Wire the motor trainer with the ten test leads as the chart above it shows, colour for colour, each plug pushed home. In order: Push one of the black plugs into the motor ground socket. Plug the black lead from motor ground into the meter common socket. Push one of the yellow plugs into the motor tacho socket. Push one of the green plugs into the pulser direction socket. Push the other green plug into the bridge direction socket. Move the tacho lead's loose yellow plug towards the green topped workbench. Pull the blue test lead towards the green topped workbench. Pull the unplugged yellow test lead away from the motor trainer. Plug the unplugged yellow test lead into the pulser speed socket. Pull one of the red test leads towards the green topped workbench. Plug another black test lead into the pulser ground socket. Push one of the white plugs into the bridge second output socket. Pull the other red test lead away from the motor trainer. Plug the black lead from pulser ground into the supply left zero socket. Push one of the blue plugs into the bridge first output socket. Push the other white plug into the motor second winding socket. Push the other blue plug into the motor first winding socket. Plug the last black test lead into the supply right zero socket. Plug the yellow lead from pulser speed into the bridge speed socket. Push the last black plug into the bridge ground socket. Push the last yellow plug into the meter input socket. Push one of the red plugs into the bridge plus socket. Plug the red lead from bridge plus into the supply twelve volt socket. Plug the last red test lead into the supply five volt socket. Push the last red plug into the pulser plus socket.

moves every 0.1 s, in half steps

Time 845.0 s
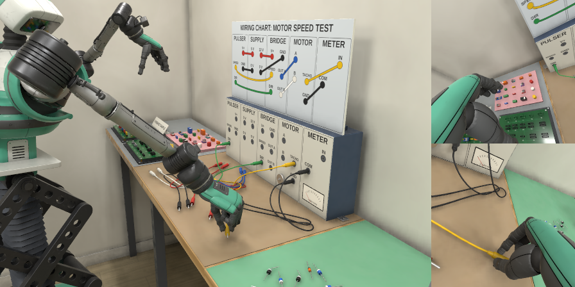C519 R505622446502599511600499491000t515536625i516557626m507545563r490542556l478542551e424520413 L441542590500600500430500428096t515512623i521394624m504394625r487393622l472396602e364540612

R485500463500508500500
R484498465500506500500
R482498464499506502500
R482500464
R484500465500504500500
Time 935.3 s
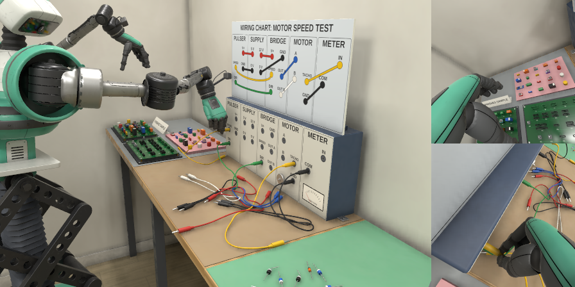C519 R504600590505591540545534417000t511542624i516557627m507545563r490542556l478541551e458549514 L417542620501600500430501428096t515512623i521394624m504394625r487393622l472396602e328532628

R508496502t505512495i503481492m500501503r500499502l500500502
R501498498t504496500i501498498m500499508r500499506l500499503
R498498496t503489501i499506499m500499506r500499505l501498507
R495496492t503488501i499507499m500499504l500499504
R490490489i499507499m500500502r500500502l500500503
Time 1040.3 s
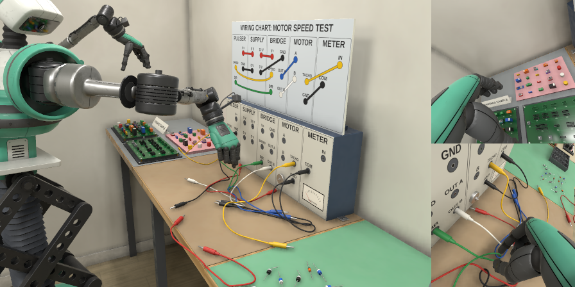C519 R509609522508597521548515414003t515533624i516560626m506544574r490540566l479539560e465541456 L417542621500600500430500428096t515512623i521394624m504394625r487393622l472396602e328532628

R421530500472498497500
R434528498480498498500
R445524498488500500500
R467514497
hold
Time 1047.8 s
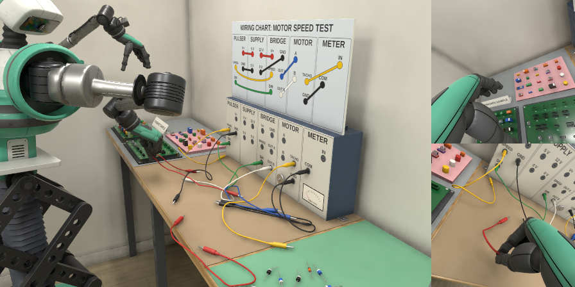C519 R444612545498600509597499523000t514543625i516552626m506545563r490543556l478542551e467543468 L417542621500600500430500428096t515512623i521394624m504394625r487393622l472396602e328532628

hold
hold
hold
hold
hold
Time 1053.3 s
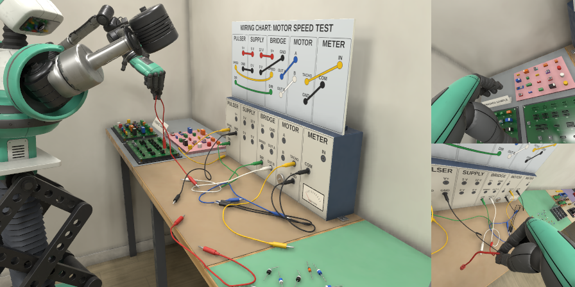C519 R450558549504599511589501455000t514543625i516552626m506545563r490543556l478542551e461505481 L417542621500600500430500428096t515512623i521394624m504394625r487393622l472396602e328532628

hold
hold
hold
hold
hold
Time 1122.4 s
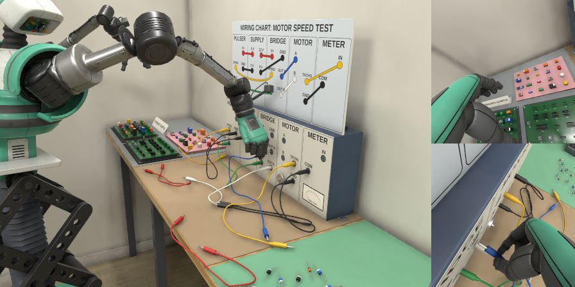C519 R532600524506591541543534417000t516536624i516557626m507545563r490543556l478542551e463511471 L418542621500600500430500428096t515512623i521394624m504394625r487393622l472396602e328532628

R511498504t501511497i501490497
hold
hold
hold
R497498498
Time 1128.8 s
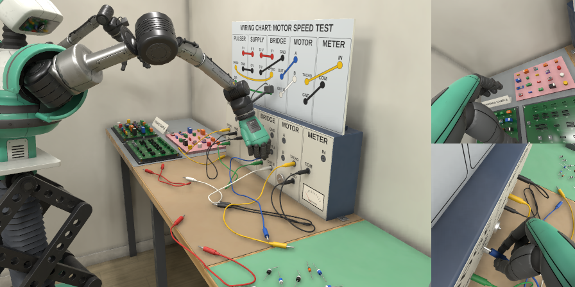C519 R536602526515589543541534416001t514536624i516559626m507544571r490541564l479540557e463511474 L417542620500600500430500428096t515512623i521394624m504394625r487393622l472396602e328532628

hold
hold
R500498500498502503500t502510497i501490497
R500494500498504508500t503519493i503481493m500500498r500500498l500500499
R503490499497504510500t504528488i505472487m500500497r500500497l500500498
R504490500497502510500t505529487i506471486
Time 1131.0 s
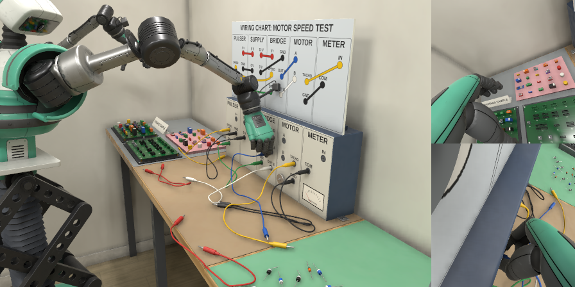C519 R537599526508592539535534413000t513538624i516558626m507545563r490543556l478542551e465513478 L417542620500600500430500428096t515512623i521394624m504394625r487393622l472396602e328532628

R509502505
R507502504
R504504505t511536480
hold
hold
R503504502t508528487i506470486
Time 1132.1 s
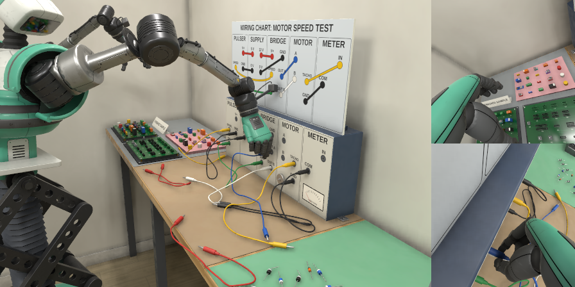C519 R535600525507591540543534416002t514535624i516560626m507545563r490543556l478542551e464512475 L418542621500600500430500428096t515512623i521394624m504394625r487393622l472396602e328532628

R482498491502488497500t499498500i499503500
R487498495501490498500t499498500
R492500498t500498500i500501500m500500502r500499501l500499501
R498500499t501499500i500499499r500500503l500500503
Rt501499501m499499507r500498506l500499503
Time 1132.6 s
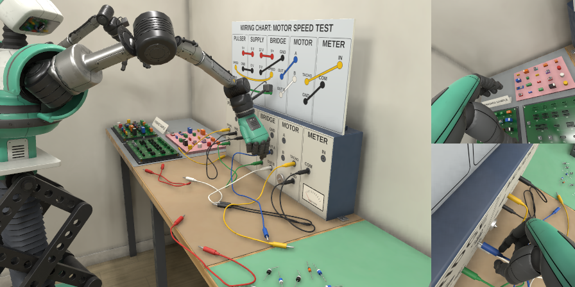C519 R533600524506591541548534419005t514533624i515562625m507545564r490542558l478541553e463510470 L417542621500600500430500428096t515512623i521394624m504394625r487393622l472396602e328532628

Ri500499500m500497506r500499503l501498506
Rt501501500i500497500m499499509r500498507l501498506
Rt501505500i501495500
Ri501494500
Ri501495500
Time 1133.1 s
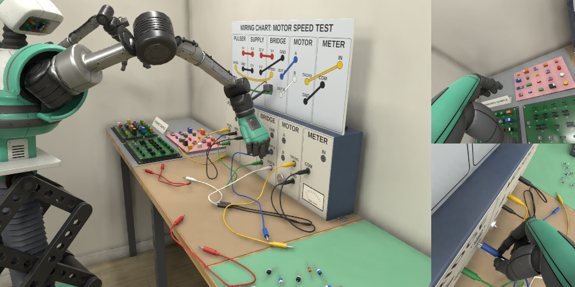C519 R533600524506591541547534419000t515537624i516557626m506544574r490540566l479539559e463510470 L417542621500600500430500428096t515512623i521394624m504394625r487393622l472396602e328532628

Rt500504500i500495500
Rt500501499i500498499
Rt501509497i501490496m500500498r500500499l500500499
Rt502515494i503485493m500500497r500500497l501500497
Rt502517494i503483493
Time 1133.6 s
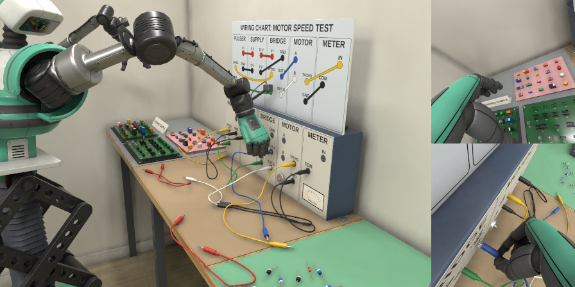C519 R533600524506591541547534419000t515538624i516554625m506544572r490540564l479539558e463511470 L417542621500600500430500428096t515512623i521394624m504394625r487393622l472396602e328532628

Rm500500497r500500497
R502498501t502517494i503483493m501500497r500500497l501500497
R505498503m501500497
R509496505i503482493m500500497r500500497
R512496507t503520492i504479491m500500497r500501497l500500498
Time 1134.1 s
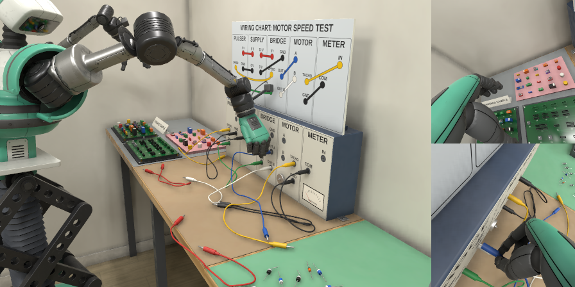C519 R533600524506591541547534419000t514539624i516555626m506544568r490540560l479539554e463511471 L417542620500600500430500428096t515512623i521394624m504394625r487393622l472396602e328532628

R514496508t503522491i505476489m500500497l500500498
R516494512t504525489i505473487m500500497r500501497l500501498
R518494513t505525488i506472486m500500497
R519494516r500501498l500501499
R519492516m500501498l500501499
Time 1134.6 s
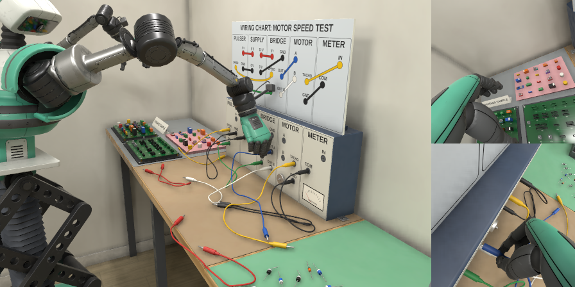C519 R534600524505591540546534418000t513541623i516555626m507544564r490541557l479540552e464512473 L417542620501600500430501428096t515512623i521394624m504394625r487393622l472396602e328532628

hold
Rt505524489r499502499l500501499
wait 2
R519494516t506530485i507466481
R520494517t507531484i508465480
R521494519i508464479
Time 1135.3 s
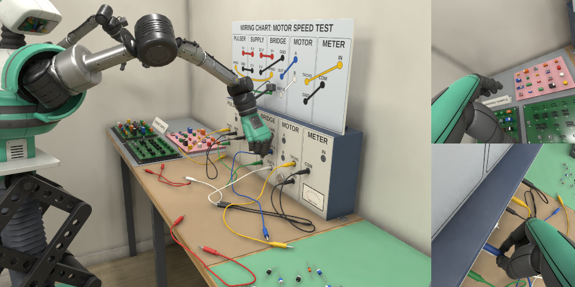C519 R534600525505591540546534418000t513542623i516556626m507545563r490543556l478542551e464512474 L417542620501600500430501428096t515512623i521394624m504394625r487393622l472396602e328532628

hold
R517492515t507531483
hold
hold
hold
R509494508t506528486i507468482m500500501r500500501l500500501
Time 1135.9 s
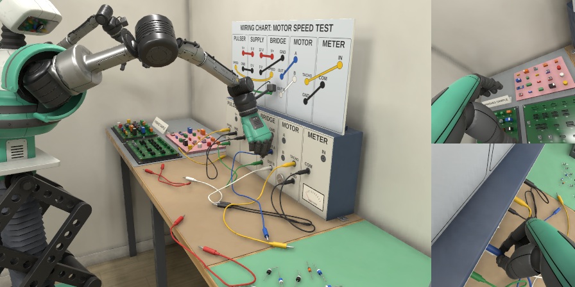C519 R535600525505591540546534418000t513542623i516555626m507545563r490543556l478542551e464512475 L417542620501600500430501428096t515512623i521394624m504394625r487393622l472396602e328532628

R503494502t504513494i504482492m500501503r500499502l501499503
R500496500t502495500i500500498m500497507r500498505l501498507
R498494499t501489502i499507500m500498509r500498508l500498504
R498488499t498489501i494509500m500499508
R491486492i497508500r500499505l500500502
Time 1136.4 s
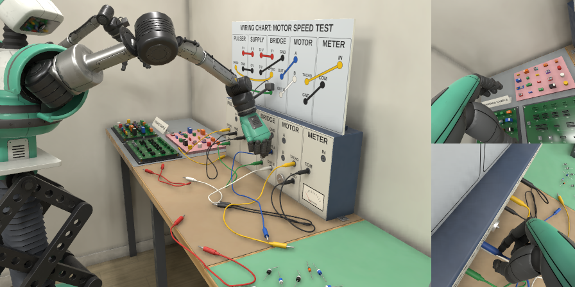C519 R534599525506591541547534419006t515531624i516562626m507543573r490541564l478539556e463511472 L418542621500600500430500428096t515512623i521394624m504394625r487393622l472396602e328532628

R487480487t500497500i498503500r500500502
R485474482500498500500i499500500
R476474481500492500500t500501500i500498500r500500501l501500502
R468478483498484499500t500501500
R465484488496472500500
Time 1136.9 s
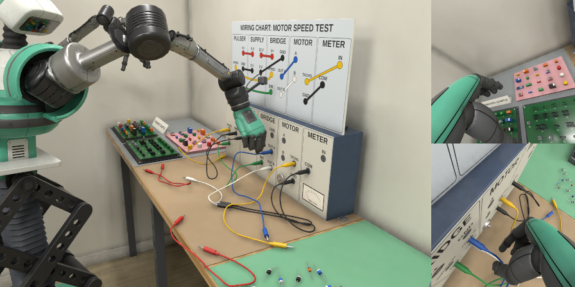C519 R528593520503591541554533422008t515530624i515563625m507544574r490540566l479539559e460507463 L417542621500600500430500428096t515512623i521394624m504394625r487393622l472396602e328532628

R465490493493464500500e486488466
R464502502492456498500e489492472
R462510510492450498500e491498476
R461518514492446498500e493502480
R462520517491446495500
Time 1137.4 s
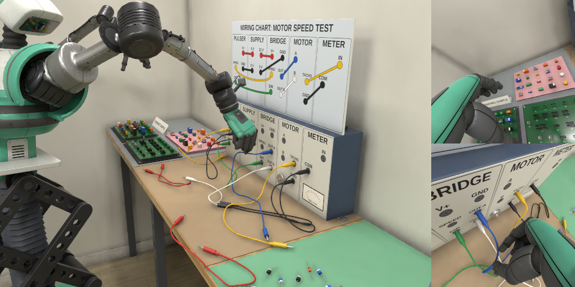C519 R518595521490594532582526449008t515531624i515563625m507544574r490540566l479539559e458506456 L417542621500600500430500428096t515512623i521394624m504394625r487393622l472396602e328532628

R462522517492446493500
R461522519494446494500
R461520519494446494500
R459520518495446492500
R460520516496446491500
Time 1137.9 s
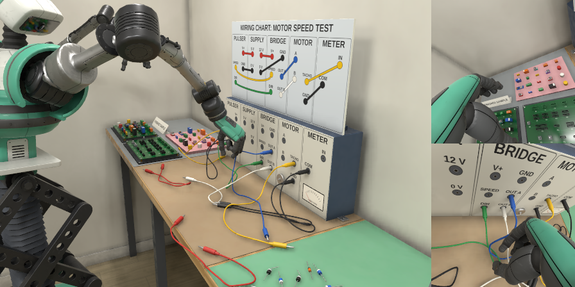C519 R508601525483597519598519491008t515531624i515563625m507544574r490540566l479539559e457507452 L417542621500600500430500428096t515512623i521394624m504394625r487393622l472396602e328532628

R459522515496446491500
R459520515496446491500e496500491
R457520514498446492500
R459518515501448491500
R457518514502448489500
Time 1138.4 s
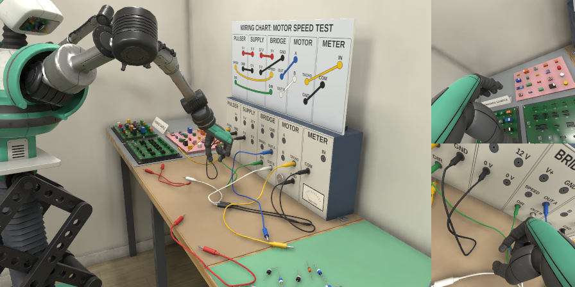C519 R497607529485598509592511537008t515531624i515563625m507544574r490540566l479539559e456509449 L417542621500600500430500428096t515512623i521394624m504394625r487393622l472396602e328532628

R456520511502446489500
R456520511502446489500
R459518510502448492500
R462516510504452493500e500492507
R467516508504458493500e501490510
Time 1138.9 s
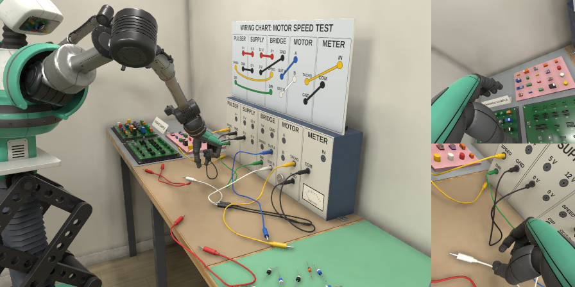C519 R488611531489599505570504572008t515531624i515563625m507544574r490540566l479539559e456510448 L417542621500600500430500428096t515512623i521394624m504394625r487393622l472396602e328532628

R470518508504464493500
R479530504502476497500
R487538502501488498500
R496528500
hold
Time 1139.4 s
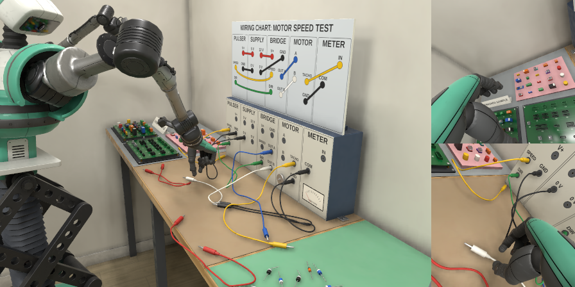C519 R483618532492600504555501584008t515531624i515563625m507544574r490540566l479539559e458515447 L417542621500600500430500428096t515512623i521394624m504394625r487393622l472396602e328532628

hold
hold
R486510512
R474520520
R476530516
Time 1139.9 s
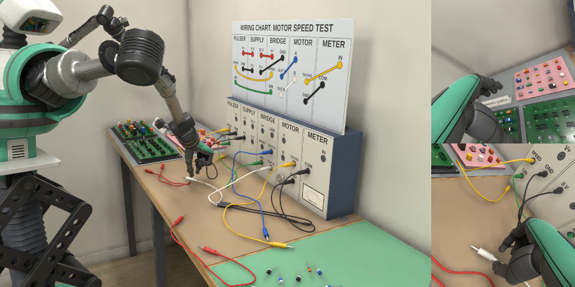C519 R480621534492600504555501584008t515531624i515563625m507544574r490540566l479539559e459520446 L417542621500600500430500428096t515512623i521394624m504394625r487393622l472396602e328532628

R488532509503502499500
R495530504
R500522500
R500512500
hold
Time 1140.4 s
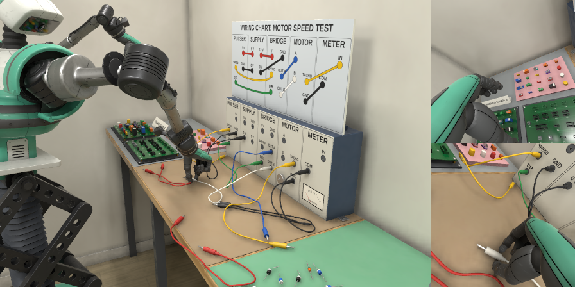C519 R479627535492600506556500583008t515530624i515562625m507544574r490540566l479539559e460527445 L417542621500600500430500428096t515512623i521394624m504394625r487393622l472396602e328532628

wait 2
Rt500502500i500498500
Rt500504500i500496500
Rt500505500
Rt501506500i501495500
R498502499t500505500i501494500
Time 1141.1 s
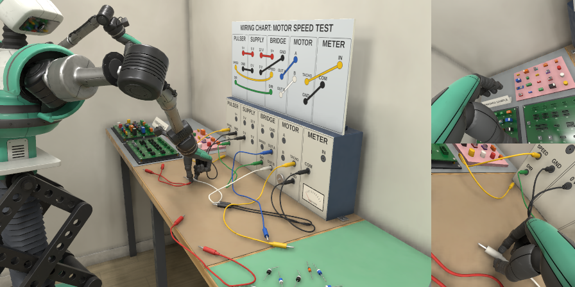C519 R479627536492600506556499583002t515535625i515560626m507544574r490540566l479539559e460527445 L417542621500600500430500428096t515512623i521394624m504394625r487393622l472396602e328532628

Rt500505500i501494500
Rt500501499i500496499
Rt500505498i501492497m500500499r500500498l500500499
Rt501508497i502490496m500500497r500500497l500500497
hold
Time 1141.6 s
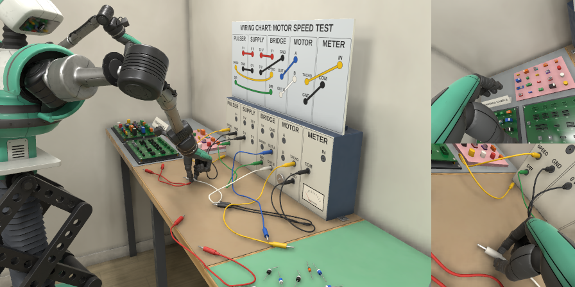C519 R479627536492600506556499583000t515536624i516558626m507544573r490540565l479539558e460527445 L417542621500600500430500428096t515512623i521394624m504394625r487393622l472396602e328532628

Rt501509497m500500497r500500497
Rm500500497r500500497l501501498
Rm500500497l501501498
Rt501508498m500500497r500500497l501501498
hold
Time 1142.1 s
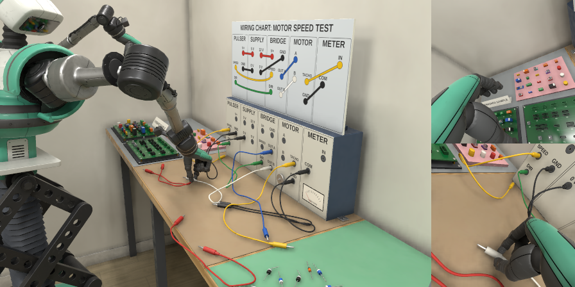C519 R479627536492600506556499583000t515536624i516558626m507544568r490540560l479540554e460527445 L417542621500600500430500428096t515512623i521394624m504394625r487393622l472396602e328532628

Rm500500497r500501497l500500498
hold
Rt501510497i501489497m500500497r500501498l500501498
Rt502512496i502488496m500500497r500501498
R498500499m500501498
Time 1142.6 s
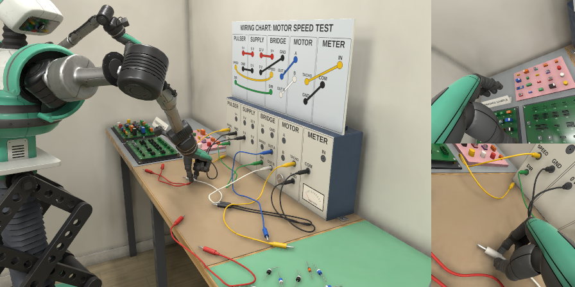C519 R479627536492600506556499583000t515537624i516558626m507544564r490542557l479541552e460527445 L417542621500600500430500428096t515512623i521394624m504394625r487393622l472396602e328532628

Rl500500499
R498498499m500501499r500501499
R498494499
R498492499
R500486500
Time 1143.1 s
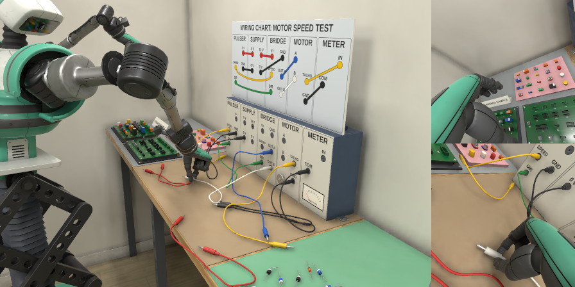C519 R479626535492600506556500583000t515537624i517558626m507545563r490542556l478541551e460527445 L417542621500600500430500428096t515512623i521394624m504394625r487393622l472396602e328532628

R500480500500502500500
R501466503500510500500
R499454502500522500500
R505440496500532500500
R509434489501536503500e475512460
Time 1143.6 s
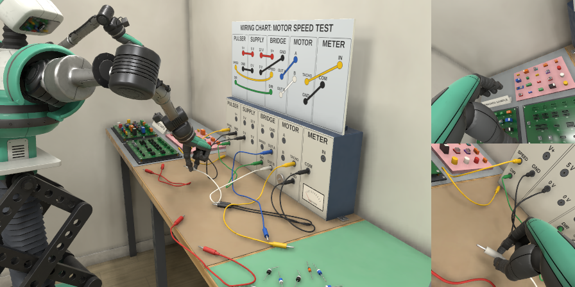C519 R479616535493600507567500575000t515537624i517558626m507545563r490542556l478541551e457527440 L417542621500600500430500428096t515512623i521394624m504394625r487393622l472396602e328532628

R511430486501538503500e477498468
R513432482501538503500e481472482
R517430480502538501500
R518430478502538501500
R517436475501538503500
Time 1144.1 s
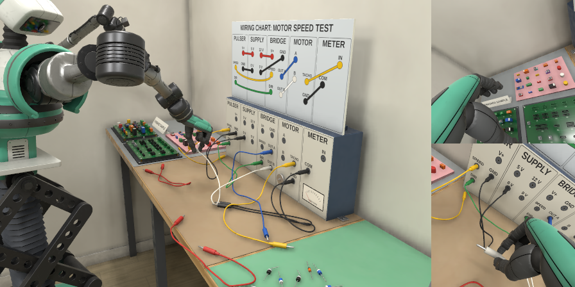C519 R484597530495599512589499545000t515537624i517558626m507545563r490542556l478541551e451519434 L417542621500600500430500428096t515512623i521394624m504394625r487393622l472396602e328532628

R521444473501538505500
R524450472501538505500
R525454470501538505500
R525456470500538504500
R525456470500538504500
